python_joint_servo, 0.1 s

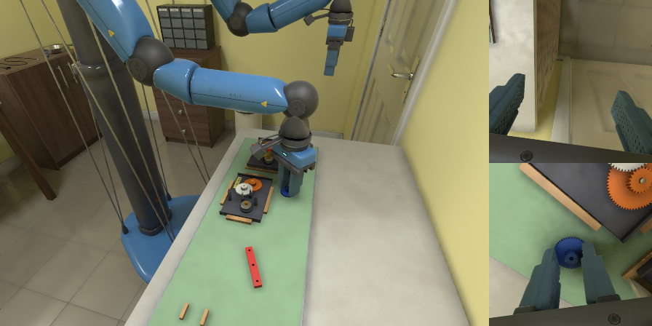R joints -4 23 65 0 -87 -51, 569 -179 884, 0 0 -100, -82 57 0, 26. L joints 1 30 85 0 -115 -1, 595 226 1061, 0 0 -100, 0 100 0, 94. Torso joints 815. Base. Camera 642 -655 1312, -30 74 -60, 93 36 -2
right.servo_j([-0.074, 0.397, 1.129, 0.000, -1.523, -0.885])
right.gripper.move(0.026)
left.servo_j([0.020, 0.520, 1.490, 0.000, -2.010, -0.020])
left.gripper.move(0.094)
torso.move(0.815)
base.move(0.000, 0.000, 0.000)

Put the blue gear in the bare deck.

right.servo_j([-0.073, 0.399, 1.125, 0.000, -1.522, -0.885])
right.gripper.move(0.005)
